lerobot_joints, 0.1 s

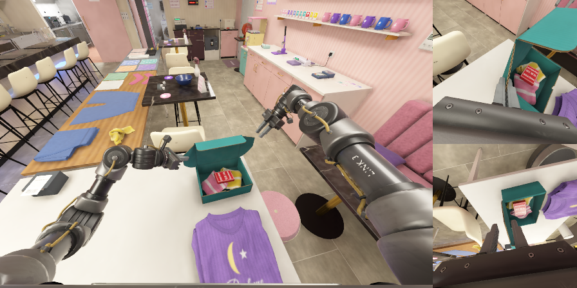R joints 89 9 -146 18 -29 83 42, 708 -228 261, -14 53 -84, -97 -26 0, 28. L joints 30 27 -20 107 -71 -36 66, 580 150 214, 54 -54 -64, -71 -70 0, 2. Torso joints 839. Base. Head 0 45. Camera 132 0 757, 71 0 -71, 0 -100 0
{"right_j1.pos": 89.3, "right_j2.pos": 8.5, "right_j3.pos": -145.8, "right_j4.pos": 18.1, "right_j5.pos": -28.6, "right_j6.pos": 83.2, "right_j7.pos": 42.0, "right_grip.pos": 25, "left_j1.pos": 30.5, "left_j2.pos": 27.3, "left_j3.pos": -20.1, "left_j4.pos": 107.5, "left_j5.pos": -71.1, "left_j6.pos": -36.2, "left_j7.pos": 66.1, "left_grip.pos": 2, "t1.pos": 838.7, "forward.pos": 0.0, "left.pos": 0.0, "turn_left.pos": 0.0, "pan.pos": 0.1, "tilt.pos": 45.0}

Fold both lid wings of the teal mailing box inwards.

{"right_j1.pos": 87.8, "right_j2.pos": 8.2, "right_j3.pos": -144.1, "right_j4.pos": 19.2, "right_j5.pos": -28.4, "right_j6.pos": 80.2, "right_j7.pos": 42.3, "right_grip.pos": 28, "left_j1.pos": 30.5, "left_j2.pos": 27.3, "left_j3.pos": -20.1, "left_j4.pos": 107.6, "left_j5.pos": -71.2, "left_j6.pos": -36.3, "left_j7.pos": 66.3, "left_grip.pos": 0, "t1.pos": 837.5, "forward.pos": 0.0, "left.pos": 0.0, "turn_left.pos": 0.0, "pan.pos": 0.1, "tilt.pos": 45.0}
